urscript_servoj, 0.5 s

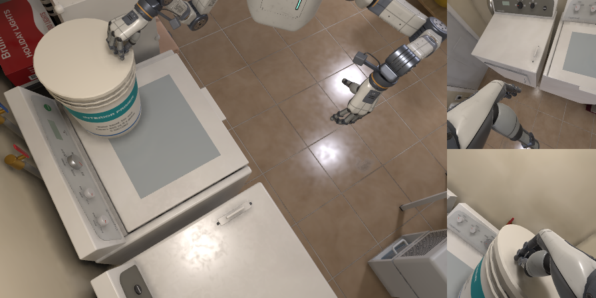R joints 7 20 37 133 8 -91 9, 387 -442 1320, 30 -23 -93, 73 -57 38, 0, tips 14 50 120, 22 51 126, 2 48 123, -12 51 122, -27 53 110. L joints 59 73 -41 115 91 -95 47, 361 241 1336, -44 -26 -86, -89 -2 46, 96, tips 15 12 123, 21 -106 124, 4 -106 125, -13 -107 122, -28 -104 102. Torso joints 894. Camera 940 -81 2167, -37 1 -93, -23 97 10
servoj([0.1225, 0.3532, 0.6470, 2.3177, 0.1340, -1.5876, 0.1584]) # right
rq_move(255) # right
set_thumb([0.014, 0.050, 0.120]) # right
set_index([0.022, 0.051, 0.126]) # right
set_middle([0.002, 0.048, 0.123]) # right
set_ring([-0.012, 0.051, 0.122]) # right
set_little([-0.027, 0.053, 0.110]) # right
servoj([1.0218, 1.2659, -0.7225, 2.0030, 1.5950, -1.6562, 0.8286]) # left
rq_move(0) # left
set_thumb([0.015, 0.012, 0.123]) # left
set_index([0.021, -0.106, 0.124]) # left
set_middle([0.004, -0.106, 0.125]) # left
set_ring([-0.013, -0.107, 0.122]) # left
set_little([-0.028, -0.104, 0.102]) # left
set_torso([0.894])

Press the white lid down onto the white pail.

servoj([0.4066, 0.4900, 0.4749, 1.9526, 0.1368, -1.5069, 0.1501]) # right
set_thumb([0.021, 0.078, 0.102]) # right
set_index([0.019, 0.029, 0.114]) # right
set_middle([0.005, 0.040, 0.119]) # right
servoj([1.0214, 1.2671, -0.7218, 2.0033, 1.5959, -1.6553, 0.8278]) # left
